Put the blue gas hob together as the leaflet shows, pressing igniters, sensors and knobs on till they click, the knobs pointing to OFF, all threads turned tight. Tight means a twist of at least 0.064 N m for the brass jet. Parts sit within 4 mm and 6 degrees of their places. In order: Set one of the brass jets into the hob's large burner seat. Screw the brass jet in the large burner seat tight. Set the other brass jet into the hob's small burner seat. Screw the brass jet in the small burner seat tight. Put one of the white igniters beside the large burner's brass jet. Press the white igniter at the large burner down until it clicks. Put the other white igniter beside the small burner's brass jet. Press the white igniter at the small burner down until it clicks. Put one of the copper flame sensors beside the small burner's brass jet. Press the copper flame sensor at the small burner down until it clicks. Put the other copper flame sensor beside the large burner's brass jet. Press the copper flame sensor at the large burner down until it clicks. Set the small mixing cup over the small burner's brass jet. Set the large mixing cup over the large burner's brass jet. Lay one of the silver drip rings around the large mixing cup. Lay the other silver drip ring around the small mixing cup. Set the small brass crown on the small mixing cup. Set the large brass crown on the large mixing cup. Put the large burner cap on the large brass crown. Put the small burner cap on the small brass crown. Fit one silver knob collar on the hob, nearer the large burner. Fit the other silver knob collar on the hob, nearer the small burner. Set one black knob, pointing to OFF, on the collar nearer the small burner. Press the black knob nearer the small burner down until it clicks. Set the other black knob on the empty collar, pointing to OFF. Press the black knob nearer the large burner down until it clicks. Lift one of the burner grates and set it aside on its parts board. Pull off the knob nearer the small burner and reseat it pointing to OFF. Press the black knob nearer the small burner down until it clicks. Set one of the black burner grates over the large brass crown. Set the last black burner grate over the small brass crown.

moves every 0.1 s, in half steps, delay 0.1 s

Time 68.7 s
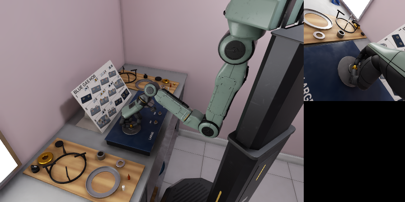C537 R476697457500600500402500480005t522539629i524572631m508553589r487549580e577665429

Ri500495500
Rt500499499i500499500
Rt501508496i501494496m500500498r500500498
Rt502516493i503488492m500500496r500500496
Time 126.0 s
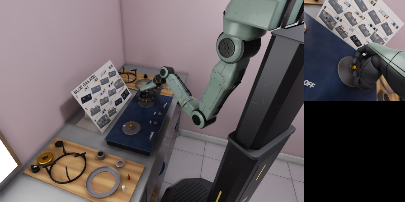C537 R496697517500600500405500531005t511538629i535571631m508553591r486550582e571664443

Rt501507499i499493498
Rt505508499i495492498
Rt506506499
Rt505503499
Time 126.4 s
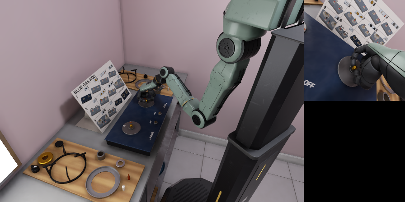C537 R496697517500600500405500531000t512544629i533565630m508553591r486550582e571664443

Ri497497498
Rt506502498i496498498
Rt507502498i495498498
Rt508502498i495498498
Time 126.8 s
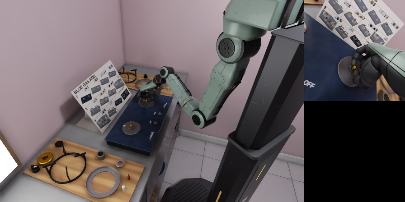C537 R496697517500600499405500531000t514542629i530567631m508553591r486550582e571664443

Rt509503498i496497498
Ri497497498
Rt506504498
Rt504504498
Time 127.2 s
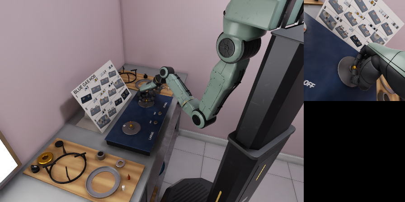C537 R496697517500600500405500531001t520540629i525569631m508553591r486550582e571664443

Rt503501499i500499499
Rt503497500i499504500
Rt503496500i499506500
Rt501497500
hold
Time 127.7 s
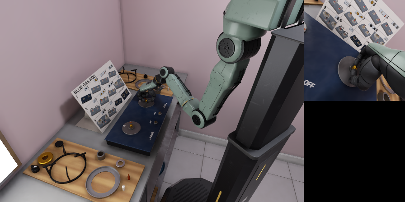C537 R496697517500600500405500531006t523538628i524572630m508553591r486550582e571664443

hold
Rt499500500i501500500
Rt499500500i500501500
Ri499502500m500499499r500499499
Ri499502500r500499498
Ri500499500
Rt500504500i501495500
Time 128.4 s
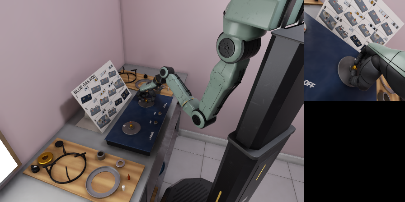C537 R496697517500600500405500531009t522536628i524576631m508552590r486549581e571664443

Rt500505500r500500499
Ri501495500
Rt500497500i500495500
Rt500497500i500495500
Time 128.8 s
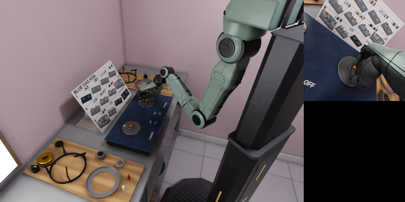C537 R496697517500600500405500531003t522539629i525571631m508552590r487549580e571664443

Rt500499499i500499499m500500499
Rt500503498i500498497m500500496r500500496
Rt500503499
Rt500501500i500499499m500500496
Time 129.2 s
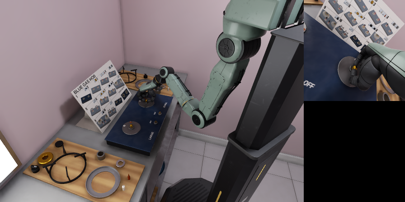C537 R496697517500600499405500531003t522539628i524570630m508552587r487549577e571664443

Rt500501500i500498500m500500496r500500497
Rr500501497
Rm500500497
Rt500502500
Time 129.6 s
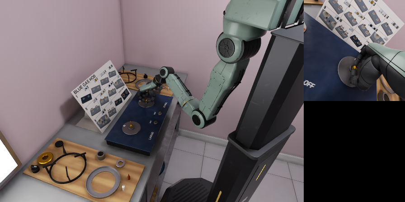C537 R496697517500600500405500531004t522539628i524570631m508552582r486550573e571664443

hold
hold
hold
hold
Rm500500501
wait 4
Rt501503499i501497499m500500501r500500501
Rt500499500i500503500m500500503r500500502
Rt500497500i501505500m500500504r500500503
Rt496497500i504504500m500500504r500500503
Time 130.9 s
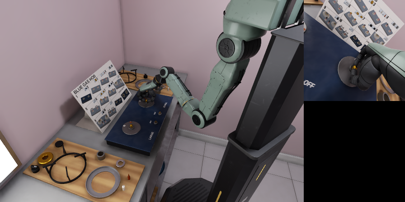C537 R496697517500600500405500531005t522538628i525572631m508552585r486550575e571664443

Rt492499500i508500500r500500503
Rt488502500i510496500m500501502r500500503
Rt490504500i508495500m500501502
Rt495505500i503495500r500500502
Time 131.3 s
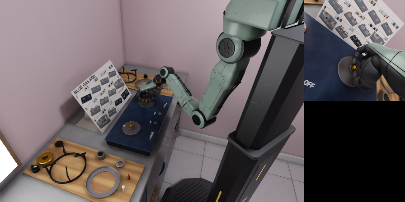C537 R496697517500600500405500531005t512538628i534571631m508553588r486549578e571664443

Rt502507499i498494498m500500502
Rt505508499i495492498
Rt506505499r500500501
Rt505503499i497496499m500500501
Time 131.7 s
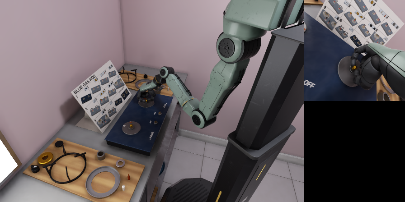C537 R496697517500600500405500531000t512544628i533565630m508553590r486549580e571664443

Rt505502499i497497498r500500501
Rt506502499i496498498
Rt507502498i495498497
Rt508502498
